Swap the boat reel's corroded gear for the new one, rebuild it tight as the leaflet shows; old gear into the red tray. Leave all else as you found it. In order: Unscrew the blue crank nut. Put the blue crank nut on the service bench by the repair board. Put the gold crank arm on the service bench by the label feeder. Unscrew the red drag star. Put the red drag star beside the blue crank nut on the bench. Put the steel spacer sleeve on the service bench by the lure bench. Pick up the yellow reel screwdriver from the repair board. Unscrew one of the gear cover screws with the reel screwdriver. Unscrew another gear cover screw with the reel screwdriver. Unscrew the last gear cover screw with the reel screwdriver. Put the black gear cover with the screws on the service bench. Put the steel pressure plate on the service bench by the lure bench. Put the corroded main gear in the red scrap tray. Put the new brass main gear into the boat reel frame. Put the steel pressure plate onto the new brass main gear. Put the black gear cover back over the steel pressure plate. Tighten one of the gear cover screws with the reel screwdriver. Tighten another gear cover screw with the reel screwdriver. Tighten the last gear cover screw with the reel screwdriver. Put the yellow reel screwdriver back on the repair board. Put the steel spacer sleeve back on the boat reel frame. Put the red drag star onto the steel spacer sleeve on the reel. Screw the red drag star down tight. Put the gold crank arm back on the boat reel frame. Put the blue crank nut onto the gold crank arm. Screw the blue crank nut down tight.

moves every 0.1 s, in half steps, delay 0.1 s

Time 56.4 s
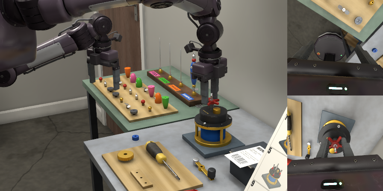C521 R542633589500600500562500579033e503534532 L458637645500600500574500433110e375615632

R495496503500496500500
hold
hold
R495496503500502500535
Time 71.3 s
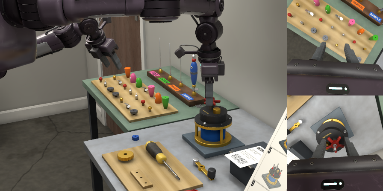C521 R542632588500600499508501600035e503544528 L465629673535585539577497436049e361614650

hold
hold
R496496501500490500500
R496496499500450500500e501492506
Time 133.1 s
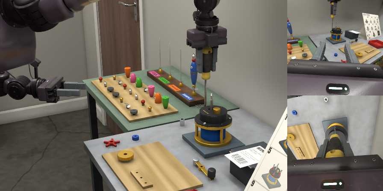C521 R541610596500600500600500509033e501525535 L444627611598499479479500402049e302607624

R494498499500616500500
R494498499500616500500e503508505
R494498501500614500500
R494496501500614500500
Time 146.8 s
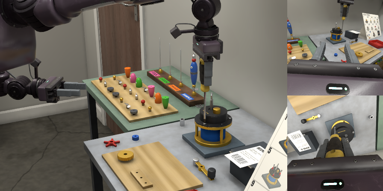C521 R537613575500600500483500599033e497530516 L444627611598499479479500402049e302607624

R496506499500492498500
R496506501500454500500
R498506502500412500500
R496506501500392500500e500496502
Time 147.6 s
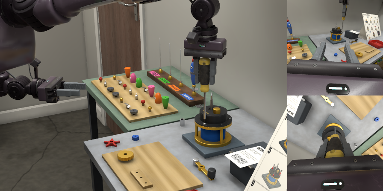C521 R537613575500600500403500522033e497529516 L443627611598499479479500402049e302607624

R494506499500388500500
R494506499500388500500
R494506499502388502500
R496506497502388502500
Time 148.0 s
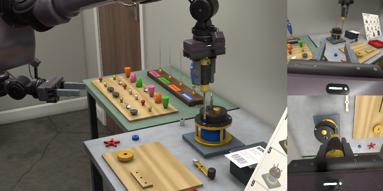C521 R536613575501600499413500451033e497529516 L443627611598499479479500402049e302607624

R496506497502388502500
R494506497502388500500
R494506497500388500500
R496506497500388502500
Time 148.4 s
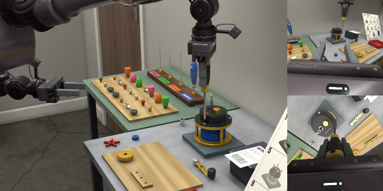C521 R536612575501600500489500401033e497530515 L443627611598499479479500402049e302607624

R496506497500388502500
R496506497500388502500
R496508497502390502500
R498508498502390502500
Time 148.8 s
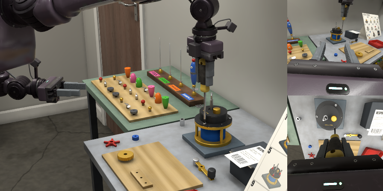C521 R537612575500600500566499425033e497529515 L443627611598499479479500402049e302607624

R498508498500388502500e502508500
R498508500500388502500e502506500
R498508500500388502500e502502502
R498508500500388500500e500496502
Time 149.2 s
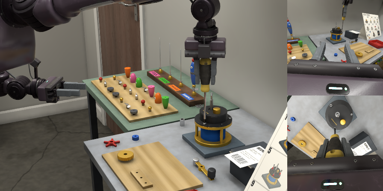C521 R537612575500600500600500499033e497530516 L443627611598499479479500402049e302607624

R498508500500388500500e500494502
R498508500500388502500e499492504
R498508500500396502500e499492504
R498508500500436500500
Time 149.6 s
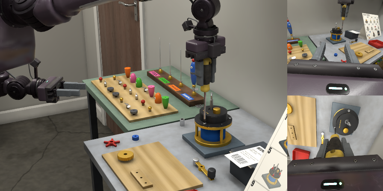C521 R537612575500600500575500566033e497528516 L443627611598499479479500402049e302607624

R496508499500476500500
hold
hold
R496498497
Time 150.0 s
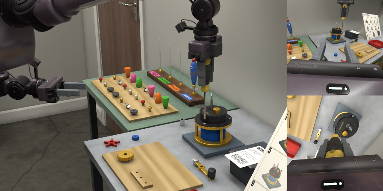C521 R537612575500600500561500579033e497527516 L443627611598499479479500402049e302607624

R496490497502508500500
R496488497500548500500
R494490499500592500500
R494496499500610500500
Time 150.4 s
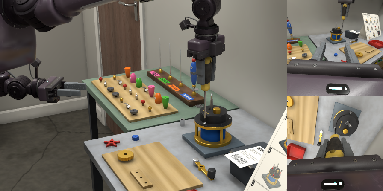C521 R537611575500600500585500552033e496529515 L444627611598499479479500402049e302607624

R494498497500614500500e502502502
R496498499500614500500
R496498501500614498500
R494498499500614498500
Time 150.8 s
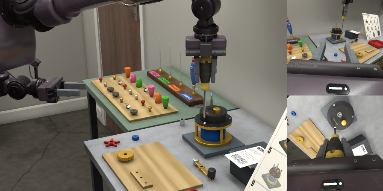C521 R537611575500600500595500469033e497530515 L444627611598499479479500402049e302607624

R494498499500616500500e502502502
R494498501500614500500
R495496503500614500500
R496498501500614500500e501498504
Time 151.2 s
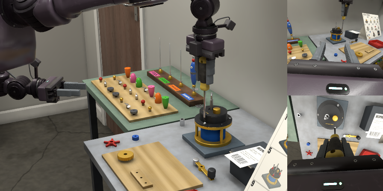C521 R536611575500600500547500412033e497531514 L444627611598499479479500402049e302607624

R498498502500614500500
R496496501500614500500e501496504
R496498501500616500500
R497496504500616500500e501496504
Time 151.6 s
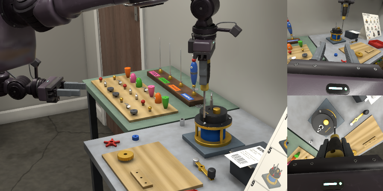C521 R536611575500600500453500412033e497531515 L444627611598499479479500402049e302607624

R498498502500614500500
R498498502500614500500e501498504
R498498500500616500500
R500496500500614500500e503498507
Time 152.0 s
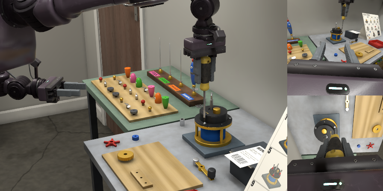C521 R537611576500600501402500479033e497532515 L444627611598499479479500402049e302607624

R498498500500614500500
R498498502500616500500e501498504
R498500500500608500500
R500502500500566500500
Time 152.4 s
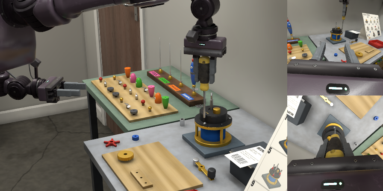C521 R537611576500600500415500553033e497532515 L444627611598499479479500402049e302607624

R498506498500514500500
R496506499500454500500
R494504501500408500500e500494502
R494504501500390500500
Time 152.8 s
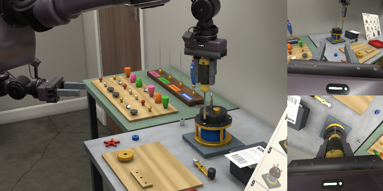C521 R537612575500600500412500547033e497532515 L443627611598499479479500402049e302607624

R494506499502386500500e499490504
R496506499502384502500
R496506499502382500500
R494506499502382500500
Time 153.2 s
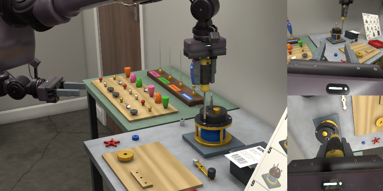C521 R537612575500600500407500464033e497530516 L443627611598499479479500402049e302607624

R494506499502384500500
R496506499502384500500
R496506499502384502500
R496506497502384502500
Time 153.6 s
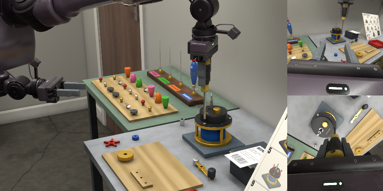C521 R537612575500600499478499403033e497530516 L443627611598499479479500402049e302607624

R496506497502382500500
R496506497502382500500
R496506497502384500500
R496506499500384502500
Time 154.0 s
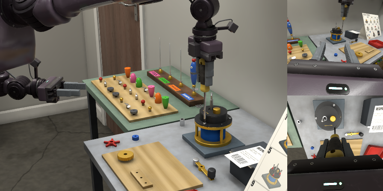C521 R537612575500600500561500420033e497530515 L443627611598499479479500402049e302607624

R498506500500384502500
R498506500500384502500
R496506499502384500500
R496506497502382500500
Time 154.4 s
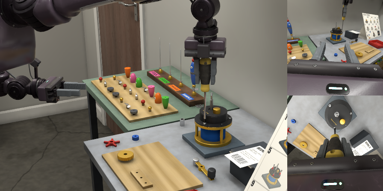C521 R537612575500600499599499484033e497529516 L443627611598499479479500402049e302607624

R498506500500382502500
R498506502500384502500
R498506502500392502500
R496506499500432500500
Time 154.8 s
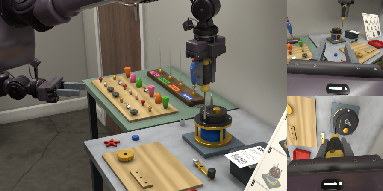C521 R537612575500600500570500572033e497529516 L443627611598499479479500402049e302607624

R496506499500474500500
hold
hold
R496498497
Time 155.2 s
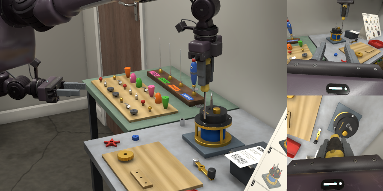C521 R537612575500600500561500579033e497529516 L443627611598499479479500402049e302607624

R496490497502508500500
R496488497502548500500
R494490499500592500500
R494496499498610500500e502502502
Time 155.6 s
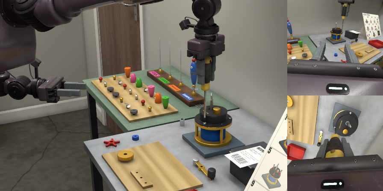C521 R537611574500600500585500552033e497530515 L444627611598499479479500402049e302607624

R496498499500614500500
R496498499500614500500e502502502
R494498499500614500500
R494498501500616498500
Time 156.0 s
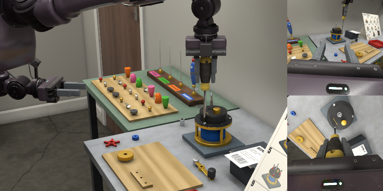C521 R537611574500600500598500480033e497531515 L444627611598499479479500402049e302607624

R494498499500616500500e500496502
R496496501500614500500
R495496503500614500500
R494498501500614500500e501498504
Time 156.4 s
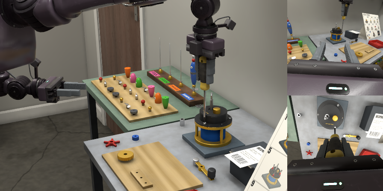C521 R536611575499600500537500407033e497532514 L444627611598499479479500402049e302607624

R498498502500614498500
R498496502500616498500e501496504
R496498501500616500500
R497496504500614500500
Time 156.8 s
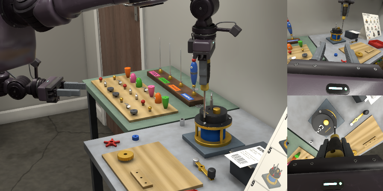C521 R536611575500600500462500407033e497531514 L444627611598499479479500402049e302607624

R498498502500614502500e503498507
R498498502500614500500
R498498502500614500500e501498504
R498498500500614500500
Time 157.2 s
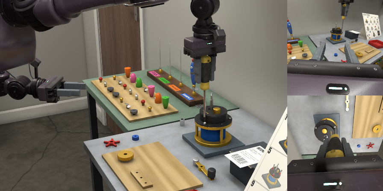C521 R536611576500600500405500469033e497531515 L444627611598499479479500402049e302607624

R500496500500616500500e501498504
R498498500500616500500
R500498500500606500500e501496504
R498502500500566500500
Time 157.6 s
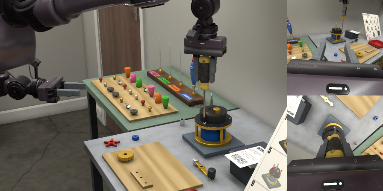C521 R537611576500600500420500560033e497531515 L444627611598499479479500402049e302607624

R498506500500516500500
R496506499500456500500
R494504501502408500500
R494504501500388500500e498494500
